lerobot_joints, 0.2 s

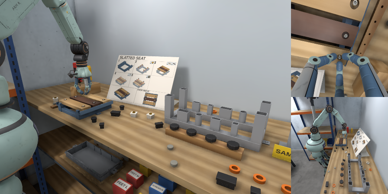R joints -22 36 105 -4 34 -49, 448 183 70, 0 0 -100, 29 96 0, 16, tips 0 -17 147, 14 8 147, -14 8 147. Torso joints 307. Base. Camera -114 -726 354, 74 60 -30, 62 -78 -2
{"j1.pos": -21.6, "j2.pos": 36.5, "j3.pos": 105.1, "j4.pos": -3.5, "j5.pos": 33.5, "j6.pos": -48.8, "grip.pos": 12, "thumb_x.pos": 0.0, "thumb_y.pos": -16.7, "thumb_z.pos": 146.7, "index_x.pos": 14.1, "index_y.pos": 7.7, "index_z.pos": 146.6, "middle_x.pos": -13.8, "middle_y.pos": 8.1, "middle_z.pos": 146.5, "t1.pos": 306.8, "forward.pos": 0.0, "left.pos": 0.0, "turn_left.pos": 0.0}

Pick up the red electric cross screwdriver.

{"j1.pos": -21.7, "j2.pos": 36.0, "j3.pos": 105.2, "j4.pos": -3.5, "j5.pos": 34.0, "j6.pos": -48.8, "grip.pos": 12, "thumb_x.pos": 0.0, "thumb_y.pos": -17.0, "thumb_z.pos": 146.7, "index_x.pos": 14.6, "index_y.pos": 7.9, "index_z.pos": 146.6, "middle_x.pos": -14.3, "middle_y.pos": 8.6, "middle_z.pos": 146.5, "t1.pos": 306.8, "forward.pos": 0.0, "left.pos": -0.2, "turn_left.pos": 0.0}
